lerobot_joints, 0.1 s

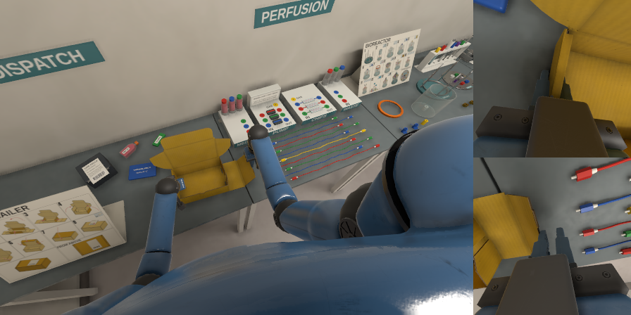R joints 5 11 84 -1 -95 -3, 504 -256 842, 0 -1 -100, -4 -100 1, 16. L joints -15 3 83 -7 -60 17, 533 117 802, 45 -1 -89, -1 -100 0, 14. Torso joints 758. Base. Camera 91 -23 1668, 49 -17 -86, -33 -94 0
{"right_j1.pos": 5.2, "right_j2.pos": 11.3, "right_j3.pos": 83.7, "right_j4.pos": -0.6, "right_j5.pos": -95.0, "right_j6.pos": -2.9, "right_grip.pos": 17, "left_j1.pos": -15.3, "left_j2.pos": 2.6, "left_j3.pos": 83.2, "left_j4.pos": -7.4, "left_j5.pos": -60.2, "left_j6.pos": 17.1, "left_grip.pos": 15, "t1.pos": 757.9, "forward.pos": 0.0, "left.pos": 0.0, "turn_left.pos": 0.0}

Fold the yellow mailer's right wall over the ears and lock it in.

{"right_j1.pos": 3.1, "right_j2.pos": 11.6, "right_j3.pos": 85.4, "right_j4.pos": 0.0, "right_j5.pos": -97.4, "right_j6.pos": -0.7, "right_grip.pos": 52, "left_j1.pos": -15.6, "left_j2.pos": 2.3, "left_j3.pos": 82.3, "left_j4.pos": -8.4, "left_j5.pos": -57.9, "left_j6.pos": 18.3, "left_grip.pos": 5, "t1.pos": 757.1, "forward.pos": 0.0, "left.pos": 0.1, "turn_left.pos": 0.0}
